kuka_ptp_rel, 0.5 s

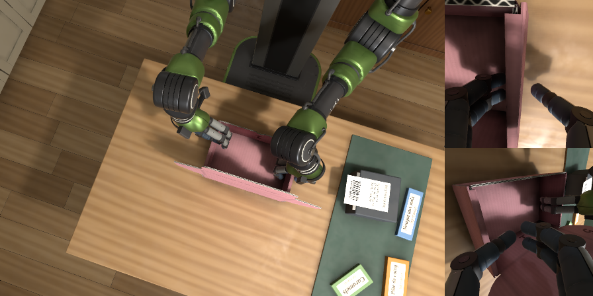R joints -4 9 106 2 -111 -82, 525 -92 127, 8 67 -74, -1 74 67, 6, tips 0 -12 146, 12 11 146, -12 11 147. L joints -19 12 89 -36 -104 -79, 542 117 35, 10 -10 -99, 4 99 -9, 29, tips 0 24 145, 12 -22 146, -12 -23 147. Torso joints 731. Base. Camera 693 -31 933, -18 -6 -98, -31 95 0

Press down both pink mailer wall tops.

R: PTP_REL {A1 -0.02, A2 -0.03, A3 0.07, A4 -0.01, A5 -0.03, A6 0.01}
R: GRIP(6.0)
L: PTP_REL {A1 3.03, A2 0.85, A3 9.78, A4 4.57, A5 -7.03, A6 -5.92}
L: GRIP(29.8)
